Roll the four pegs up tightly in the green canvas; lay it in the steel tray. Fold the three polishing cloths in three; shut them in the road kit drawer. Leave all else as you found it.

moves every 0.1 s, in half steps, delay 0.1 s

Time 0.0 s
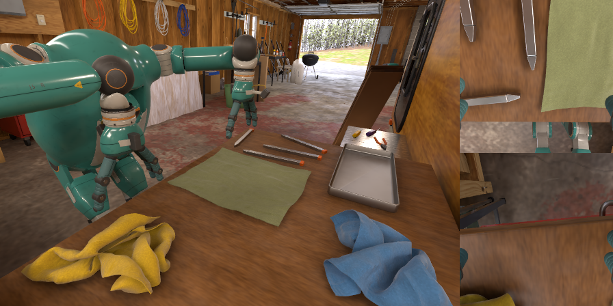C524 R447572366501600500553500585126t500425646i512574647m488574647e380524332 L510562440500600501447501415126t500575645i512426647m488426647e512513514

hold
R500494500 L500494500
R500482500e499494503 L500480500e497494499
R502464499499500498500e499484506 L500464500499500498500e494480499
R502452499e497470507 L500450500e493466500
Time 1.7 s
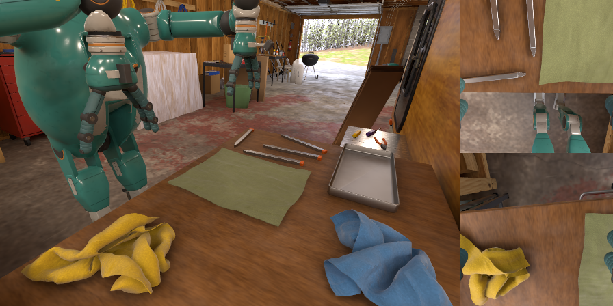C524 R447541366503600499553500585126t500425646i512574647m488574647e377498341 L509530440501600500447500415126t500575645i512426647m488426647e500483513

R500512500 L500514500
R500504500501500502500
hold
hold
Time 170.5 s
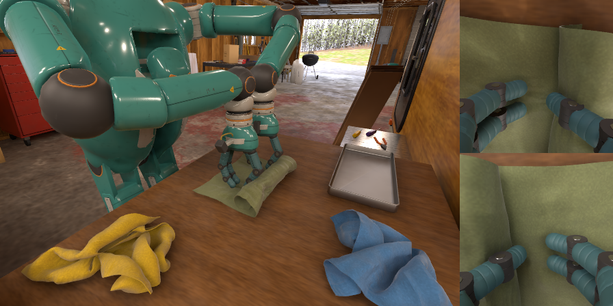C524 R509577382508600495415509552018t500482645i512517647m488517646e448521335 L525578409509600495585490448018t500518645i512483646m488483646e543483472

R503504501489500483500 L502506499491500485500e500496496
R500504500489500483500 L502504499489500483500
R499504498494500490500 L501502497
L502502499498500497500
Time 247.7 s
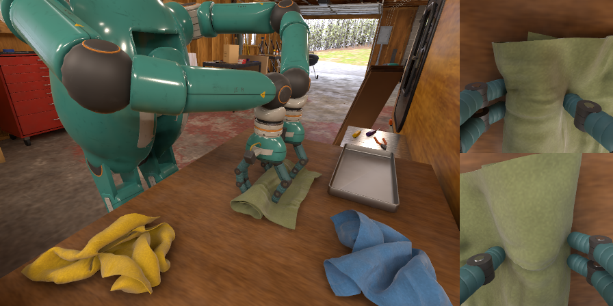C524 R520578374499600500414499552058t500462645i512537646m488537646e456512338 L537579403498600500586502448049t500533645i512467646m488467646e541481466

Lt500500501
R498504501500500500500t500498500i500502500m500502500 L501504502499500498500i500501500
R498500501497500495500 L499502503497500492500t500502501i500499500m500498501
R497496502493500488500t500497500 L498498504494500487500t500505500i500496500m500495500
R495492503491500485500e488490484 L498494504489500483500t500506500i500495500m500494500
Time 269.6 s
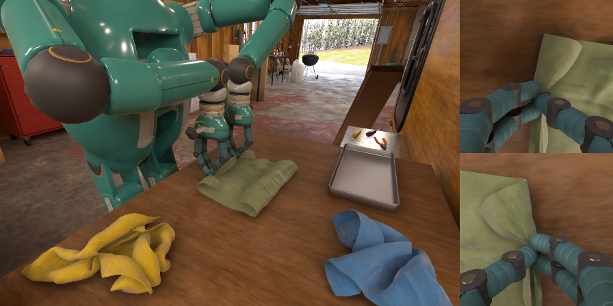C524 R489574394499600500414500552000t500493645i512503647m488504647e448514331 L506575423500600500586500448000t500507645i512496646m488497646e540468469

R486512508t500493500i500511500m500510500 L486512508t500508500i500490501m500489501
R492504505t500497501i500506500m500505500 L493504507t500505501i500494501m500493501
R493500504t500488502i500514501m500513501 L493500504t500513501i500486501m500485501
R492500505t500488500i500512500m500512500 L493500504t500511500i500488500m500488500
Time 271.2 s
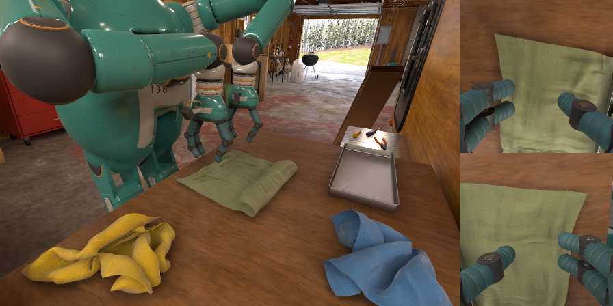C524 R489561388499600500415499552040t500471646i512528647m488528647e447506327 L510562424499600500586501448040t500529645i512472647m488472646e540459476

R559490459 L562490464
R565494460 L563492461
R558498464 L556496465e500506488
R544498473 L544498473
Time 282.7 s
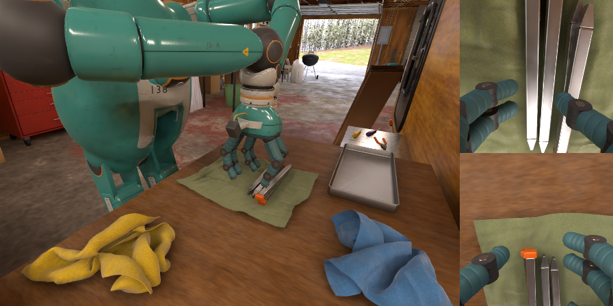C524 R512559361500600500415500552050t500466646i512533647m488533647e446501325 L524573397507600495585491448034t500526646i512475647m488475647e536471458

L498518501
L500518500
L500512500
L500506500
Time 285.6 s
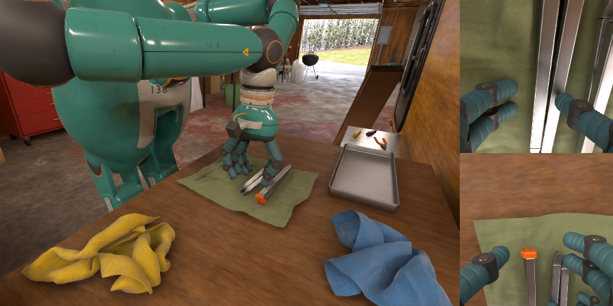C524 R512559361500600500415499552050t500466646i512533647m488533647e446501325 L519577398507600496585492448034t500526645i512475647m488475647e536474456

L505496523t500500501
L505500527
L505502527t500501500
L501504521
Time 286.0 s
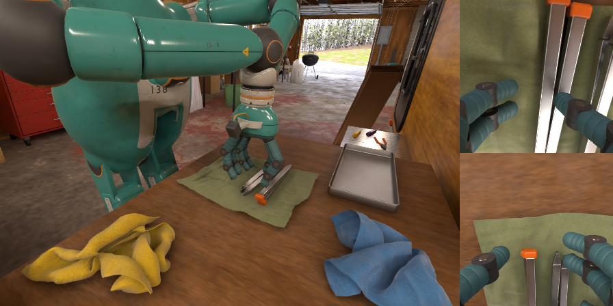C524 R512559361500600500415500552050t500466646i512533647m488533647e446501325 L520576403506600496585493448034t500526646i512475647m488475647e538472460

L499506510
L499506503
hold
L498502501
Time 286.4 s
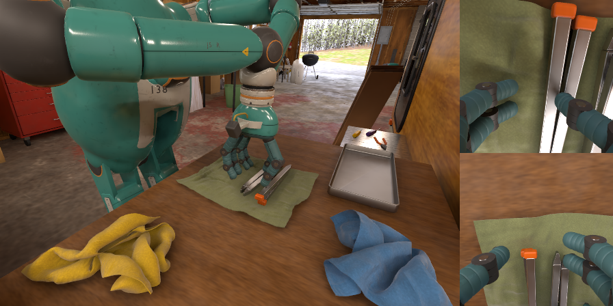C524 R512559361500600500415500552050t500466646i512533647m488533647e446501325 L520577405506600496585492448034t500526646i512475647m488475647e538472462

hold
hold
hold
hold
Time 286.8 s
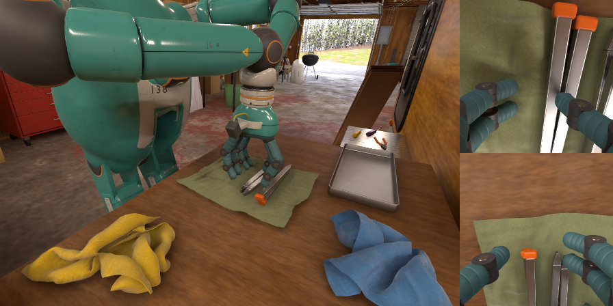C524 R512559361500600500415499552050t500466646i512533647m488533647e446501325 L520577405506600496585492448034t500527646i512475647m488475647e538472462

hold
Lt500499500
hold
hold
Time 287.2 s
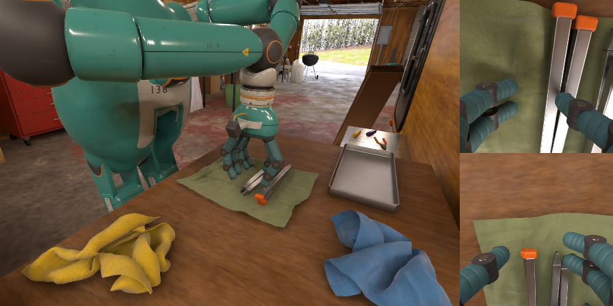C524 R512559361500600500415499552050t500466646i512533647m488533647e446501325 L520577405506600496585492448034t500527646i512475647m488475647e538472462

hold
L498502501
L495502503
L493502504
L490502504
L489502505
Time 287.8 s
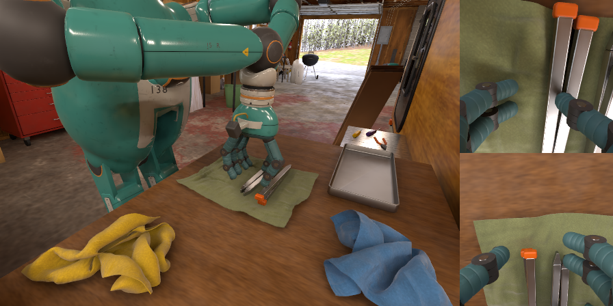C524 R512559361500600500415499552050t500466646i512533647m488533647e446501325 L519577406506600496585492448034t500526646i512475647m488475647e538472462

L489500505
L489502505
L487502506
L487502506
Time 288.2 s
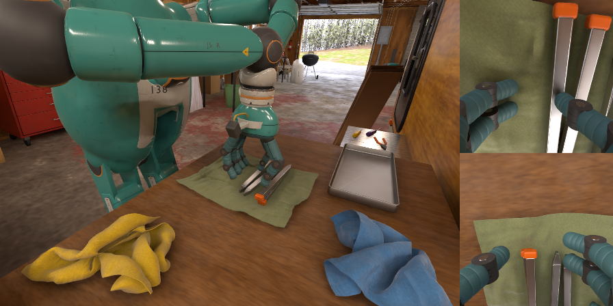C524 R512559361500600500415500552050t500466646i512533647m488533647e446501325 L517577407506600496585492448034t500526646i512475647m488475647e538472461

L487502506
L489502505
L492502505
L493502504
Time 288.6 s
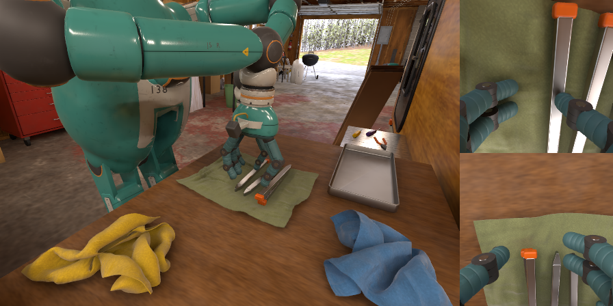C524 R512559361500600500415500552050t500466646i512533647m488533647e446501325 L514577408506600496585492448034t500526646i512475647m488475647e538472461

hold
hold
hold
L503500498t500495500i500506500m500506500
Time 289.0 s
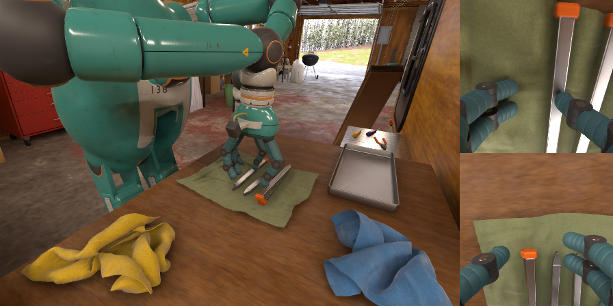C524 R512559361500600500415499552050t500466646i512533647m488533647e446501325 L513577408506600496585492448034t500526646i512475647m488475647e538472461

L506498494
L511498491t500497500i500502500m500502500
L511498488499500498500t500493498i500506498m500506498
L510498489498500497500t500498500i500501500m500502500
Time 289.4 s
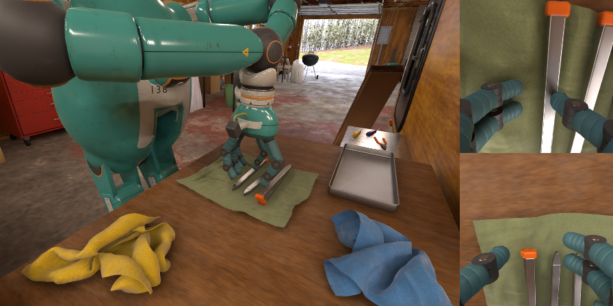C524 R512559361500600500415499552050t500466646i512533647m488533647e446501325 L515577407506600496585492448025t500522646i512480647m488479647e538472461

L508498490m500501500
L506500491501500502500
L505504490503500505500
L504508491505500508500
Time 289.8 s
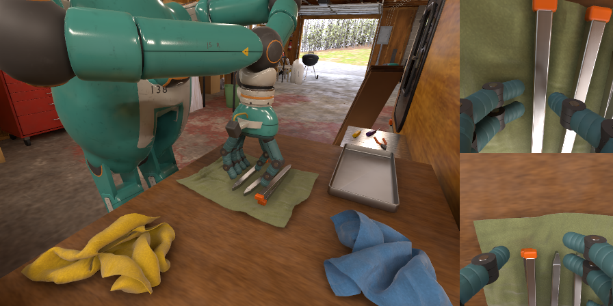C524 R512559361500600500415500552050t500466646i512533647m488533647e446501325 L516577405507600496585492448022t500520645i512481647m488481647e538472460

L505512492506500510500i500501500
L503512493508500509500
L501510494506500510500
hold
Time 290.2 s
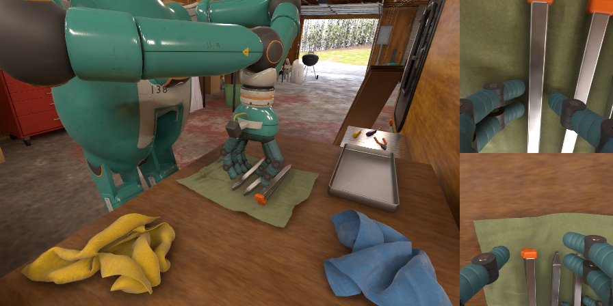C524 R512559361500600500415500552050t500466646i512533647m488533647e446501325 L517579403499600501585501448021t500520646i512481647m488481647e538476459

L501502502501500502500
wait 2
Lt500496500i500505500m500504500
Lt500495500m500505500
Li500506500m500505500
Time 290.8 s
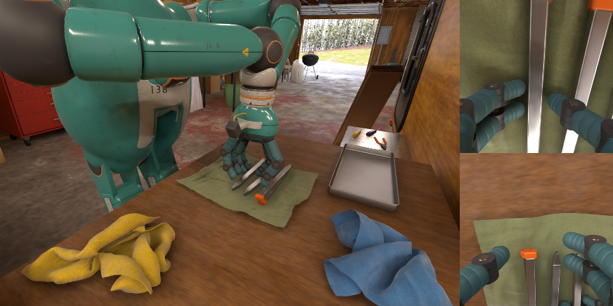C524 R512559361500600500415499552050t500466646i512533647m488533647e446501325 L517579403498600502585503448021t500519645i512482647m488481647e538477459

Lt500495500i500506500m500505500
Lt500495500i500506500m500505500
Lt500500499i500501499m500505500
Lt500492497i500507497m500506498
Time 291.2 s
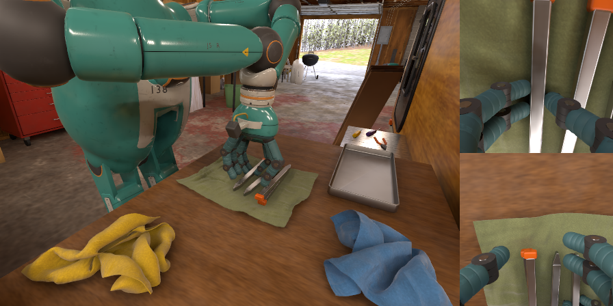C524 R512559361500600500415499552050t500466646i512533647m488533647e446501325 L517579403498600501585503448011t500516646i512487648m488487647e538477459

Lt500481491i500516493m500514493
Lt500471485i500523489m500521489
Lt500470483i500524488m500522488
L498502501m500522489
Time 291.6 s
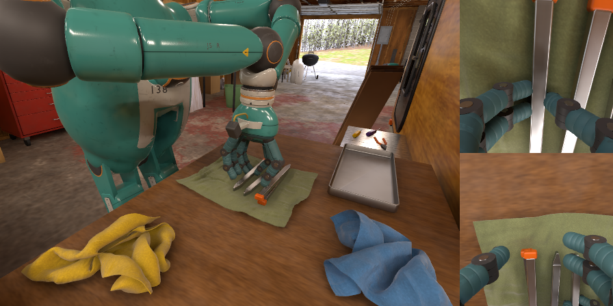C524 R512559361500600500415499552050t500466646i512533647m488533647e446501325 L517579403498600502585503448009t500515645i512489647m488489646e538477459

hold
Lt500471484
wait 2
L500496500
L500492500499500498500
L503486498498500497500
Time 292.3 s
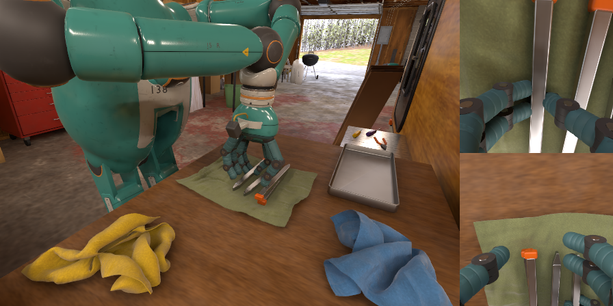C524 R512559361500600500415499552050t500466646i512533647m488533647e446501325 L517579403498600502585503448008t500514645i512489647m488489646e538477459

L505484497498500497500
L514482489499504498500
L525482480500508500500
L527490476500508500500
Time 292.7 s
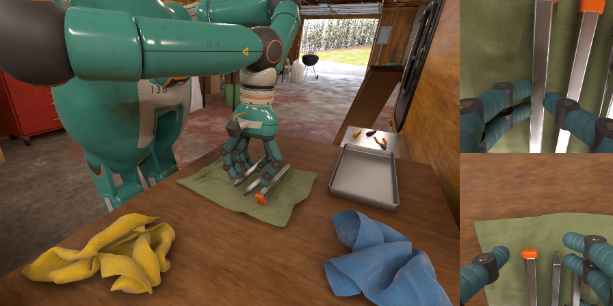C524 R512559361500600500415500552050t500466646i512533647m488533647e446501325 L518576402500600501585501447008t500514645i512489647m488489646e538475460

L524498478500506500500
L518502484500504500500
L514502489500504500500
L507502493
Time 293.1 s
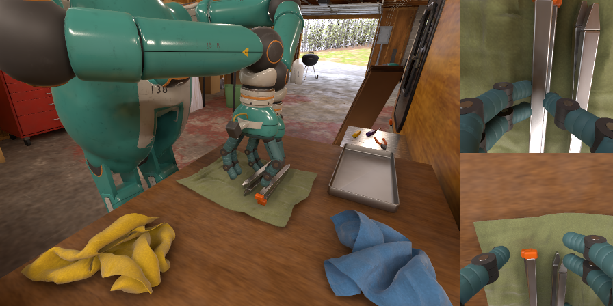C524 R512559361500600500415500552050t500466646i512533647m488533647e446501325 L524575398500600501582501443008t500514645i512489647m488489646e538476458

hold
L500500500
hold
hold
L500502500
